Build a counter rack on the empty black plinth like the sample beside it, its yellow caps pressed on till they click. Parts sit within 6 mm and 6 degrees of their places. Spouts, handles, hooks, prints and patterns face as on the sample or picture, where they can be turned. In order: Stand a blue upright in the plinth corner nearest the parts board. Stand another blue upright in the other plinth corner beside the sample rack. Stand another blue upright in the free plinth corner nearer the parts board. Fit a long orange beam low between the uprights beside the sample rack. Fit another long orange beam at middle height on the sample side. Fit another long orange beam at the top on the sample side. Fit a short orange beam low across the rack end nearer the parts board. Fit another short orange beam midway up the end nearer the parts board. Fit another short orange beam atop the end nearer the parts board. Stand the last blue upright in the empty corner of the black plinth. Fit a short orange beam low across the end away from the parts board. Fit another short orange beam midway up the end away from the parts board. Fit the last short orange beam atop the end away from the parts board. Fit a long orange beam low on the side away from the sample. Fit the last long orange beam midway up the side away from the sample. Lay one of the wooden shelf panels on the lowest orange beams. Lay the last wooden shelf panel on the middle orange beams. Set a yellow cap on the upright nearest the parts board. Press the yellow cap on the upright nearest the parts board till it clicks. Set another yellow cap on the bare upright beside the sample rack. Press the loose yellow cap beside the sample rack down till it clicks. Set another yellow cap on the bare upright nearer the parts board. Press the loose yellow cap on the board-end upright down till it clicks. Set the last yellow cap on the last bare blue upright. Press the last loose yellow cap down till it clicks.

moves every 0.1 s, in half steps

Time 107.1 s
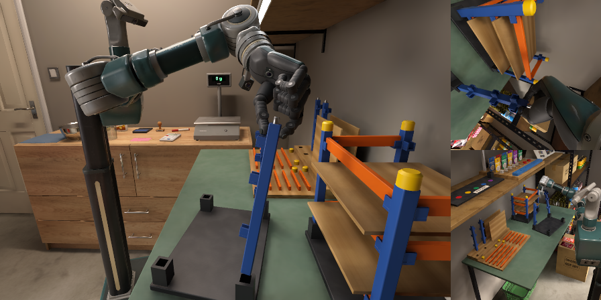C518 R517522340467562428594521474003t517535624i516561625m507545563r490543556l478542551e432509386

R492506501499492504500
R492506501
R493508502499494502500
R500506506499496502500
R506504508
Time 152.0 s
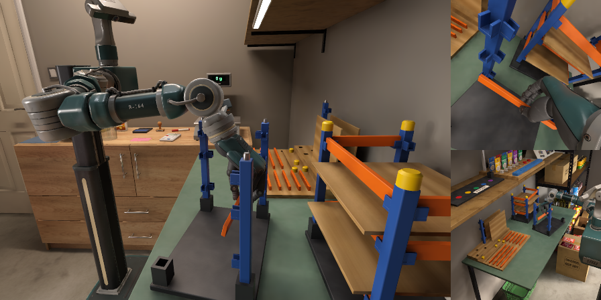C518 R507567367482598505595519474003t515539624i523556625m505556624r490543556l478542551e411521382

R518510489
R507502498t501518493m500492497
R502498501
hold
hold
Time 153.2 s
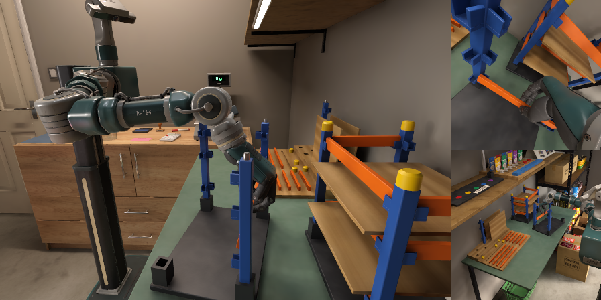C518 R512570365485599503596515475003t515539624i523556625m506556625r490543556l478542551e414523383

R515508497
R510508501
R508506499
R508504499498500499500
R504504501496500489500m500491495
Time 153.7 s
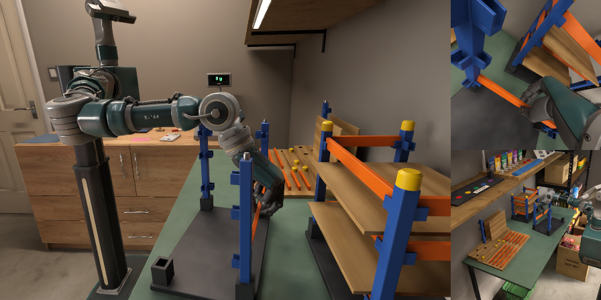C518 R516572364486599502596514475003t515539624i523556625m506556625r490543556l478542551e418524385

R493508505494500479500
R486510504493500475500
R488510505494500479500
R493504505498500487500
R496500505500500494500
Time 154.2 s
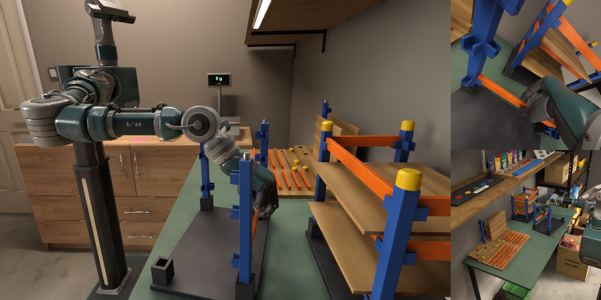C518 R515574364502600498597498475003t515538624i523556625m507556625r490543556l478542551e408524381

hold
hold
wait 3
Rt501509497i500495498m499495498
Rt501500500i500499500m500499500
Rt500499500i500501500m500501500
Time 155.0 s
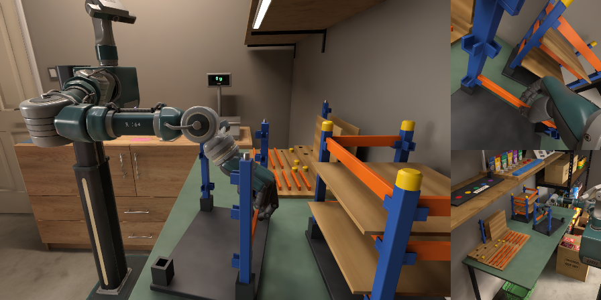C518 R514574364502600498597497475005t515537625i524557626m506557625r490543556l478542551e408524381

Rt500499500i499502500m500502500
Rt500499500i499503500m500503500
Rt500498500i500503500m500503500
hold
Rt500498500r500499502l500499501
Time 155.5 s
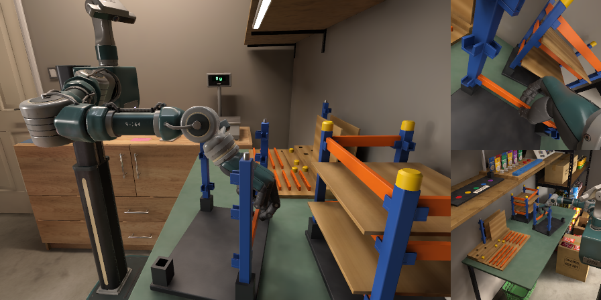C518 R514574364502600498597497475011t515534625i523560625m507561625r490543556l478541551e408524381

Rr500498506l500498505
Rr500499504l500499504
hold
Rt500499500r500500502l501500502
hold
Rr500500502l500500502
Rr500500502l500500502
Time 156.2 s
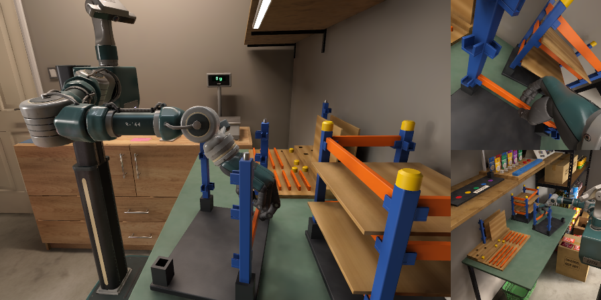C518 R514574364502600498597497475013t515533625i523561625m507561625r490541563l478540557e408524381

R497492503r500500502
R497480503r500500502
R490468505l500500501
R479458509r500499501
R467458516l501499501
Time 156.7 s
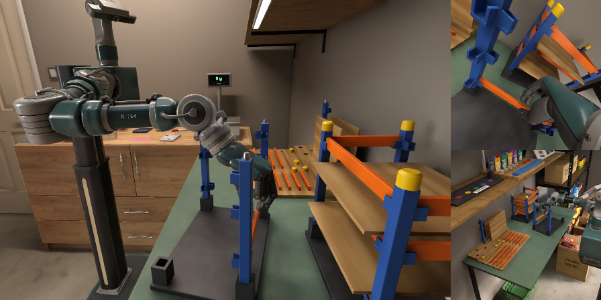C518 R512568365502600497597497475013t515533625i523561625m507561625r490541565l478540559e406523381

R458464524r500499501
R457464540
R466452561
R474438578
R481432589
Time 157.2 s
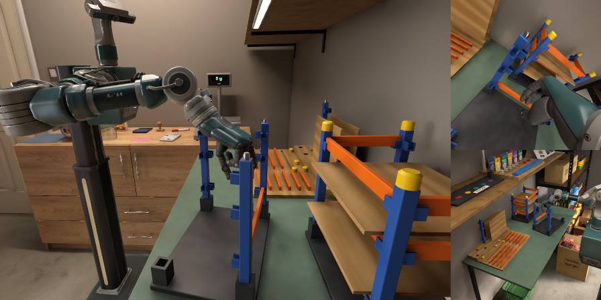C518 R504555379502600497597497475013t515533625i523561625m507561625r490540566l479539560e397518379

R487430592500498500500
R491432596
R496440600502498501500e531494503
R503452606502496501500
R513468610502494501500
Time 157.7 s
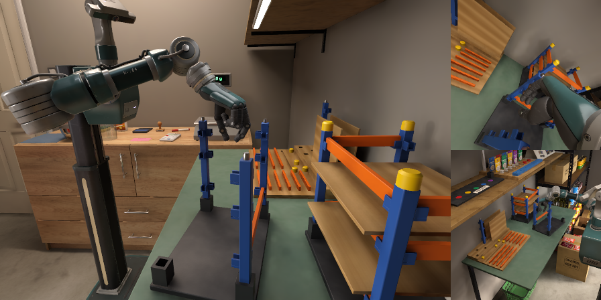C518 R503541404502600498597497477013t515533625i523561625m507561625r490540566l479539560e404517380

R525486612502494501500
R535506610502494501500
R541522605502494501500
R544532602500494503500
R547538599500494500500
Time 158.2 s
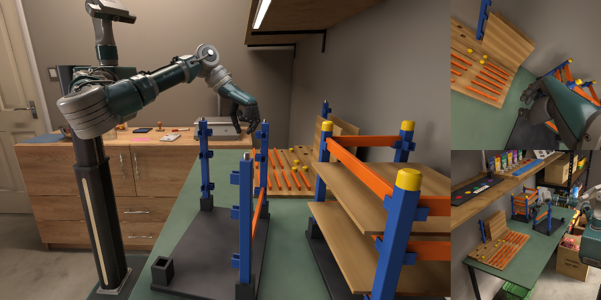C518 R514545431501600499598499482013t515533625i523561625m507561625r490540566l479539560e424521387

R548540597500492500500e573518545
R549542596500492500500
R551542594500494500500
R552544593502494501500
R552544593
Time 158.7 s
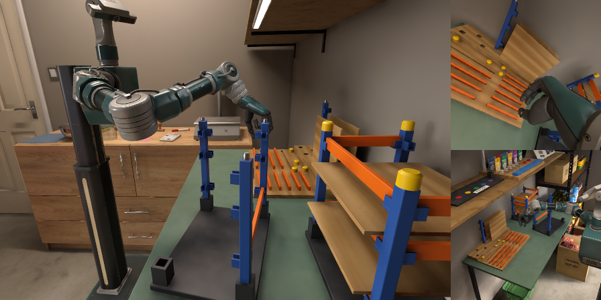C518 R528556455499600499599500488013t515533625i523561625m507561625r490540566l479539560e443527401

R551544594500496500500
R549542596498496499500e558518574
R549540596e554510576
R549540596501498498500
R549540596501496498500
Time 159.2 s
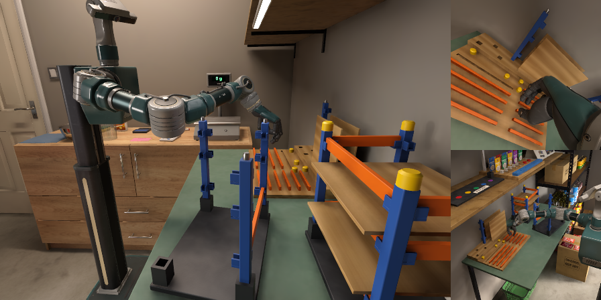C518 R542568479499600499600501490013t515533625i523561625m507561625r490540566l479539560e458531421

R548542594
R545542592
R542544586500498500500
R540546582
R535548570498498499500
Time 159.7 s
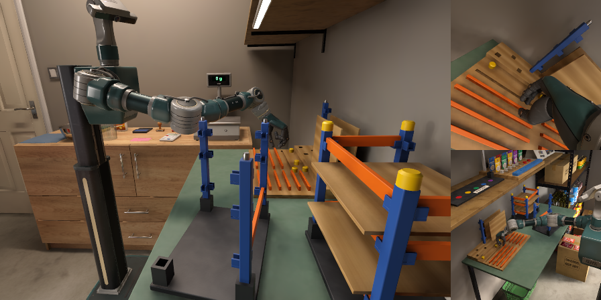C518 R554579501498600499600501493013t515533625i523561625m507561625r490540566l479539560e467535445

R528548559
R520542538
R509532521501500498500
R502520507
hold
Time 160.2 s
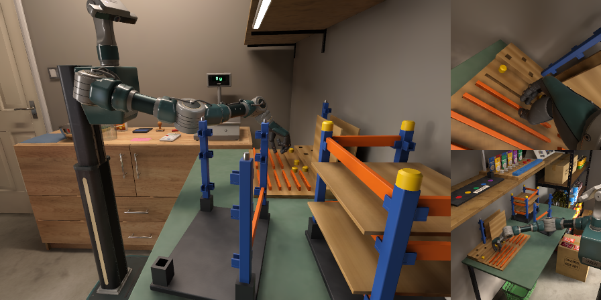C518 R557588508499600499600501493013t515533625i523561625m507561625r490540566l479539560e468537458

hold
hold
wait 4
R496506502
R496512502500498500500e500500503
R497522500e499504504
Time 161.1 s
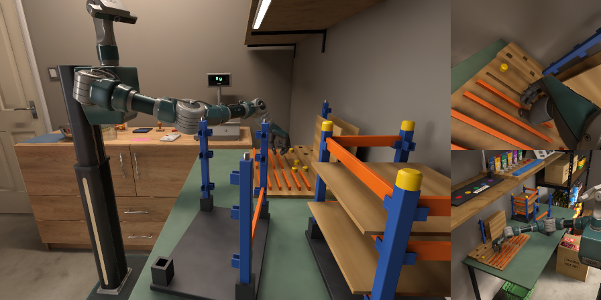C518 R557590508499600499600501494013t515533625i523561625m507561625r490540566l479539560e468538458

R500524500e495508506
R497524503e495510509
R497516503
R496506502498500499500
hold
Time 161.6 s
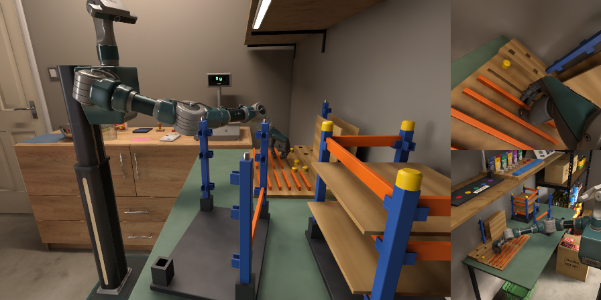C518 R557594508500600498600500494013t515533625i523561625m507561625r490540566l479539560e467539458

R497500500
Rt500504500i500497500m500498500
Rt500506500i500495500m500495500
Ri500495500
Rt500506500i500494500m500495500
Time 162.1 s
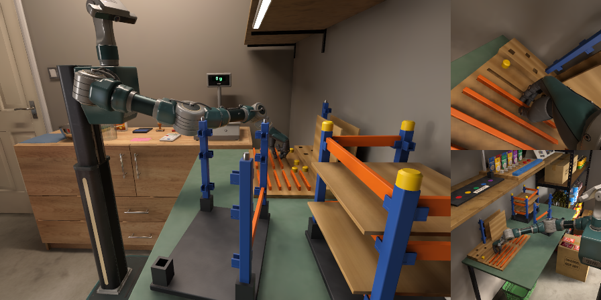C518 R557594508500600498600500494006t515536625i524557626m507557625r490540566l479539560e467539458

Rt500503499i500498500m500499500
Rt501511496i499496498m499497498r500500499l500500499
Rt502518493i498493496m499494496r500500497l500500497
Rt502522491i498490495m499491495l501500497
Rt502520492r500500497
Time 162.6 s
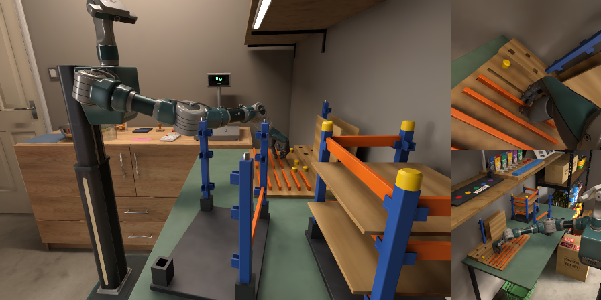C518 R557594508500600498600500494003t515538624i523556625m506556625r490540564l479539557e467540458

Rr500500497l501500497
Rr500500497
Rr500500497l500500498
Rr500500497l500500498
R499498502
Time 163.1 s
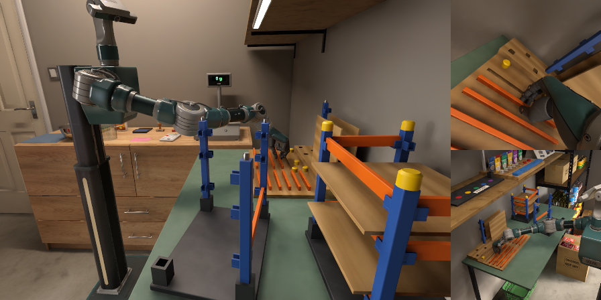C518 R557594508500600498600500494003t515538624i524556625m506556625r491540559l479539554e467540458

R499488502
R499476502r499501498l500501499
R496456499
R489442491
R480440472500504500500r500502499l500501499
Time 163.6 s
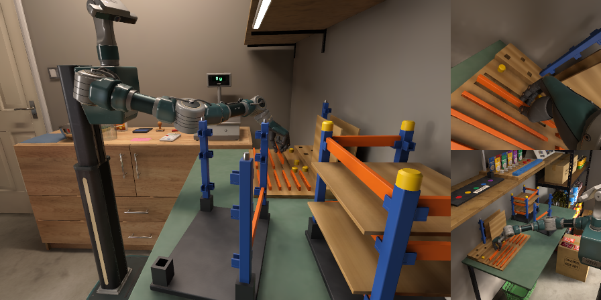C518 R556585507500600498600500494003t515538624i524556625m506556625r490540557l479540552e468537456

R470442450502506501500
R463448433500506503500e490482423
R456452425500506503500
R453454420500508503500
R452454418500508503500
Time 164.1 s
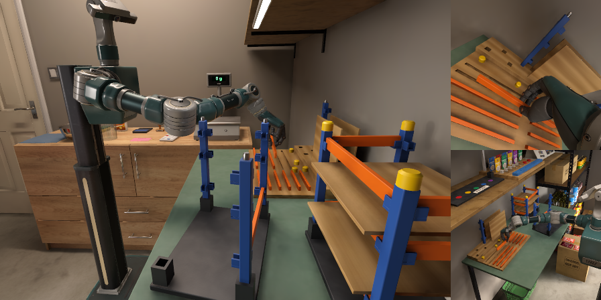C518 R546573488498600499599501487003t515538624i524556625m506556625r490542556l478541551e464533435

R450456414499508504500
R450456411499508504500
R448458410500510503500e459478419
R448456410500510503500e456480425
R450458409499508504500e453482430
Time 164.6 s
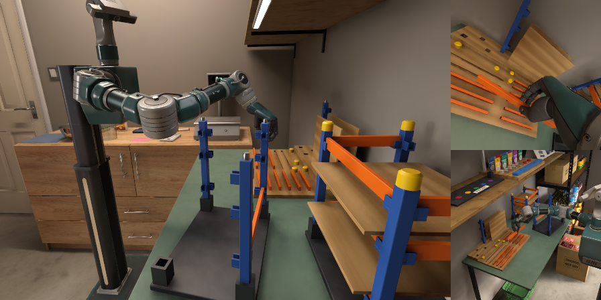C518 R535563467497600499598503480003t515538624i524556625m506556625r490542556l478541551e454529414

R451460410499508504500e451480434
R451460410500508503500
R451460410502508504500
R451462407502508504500
R451462407500508503500
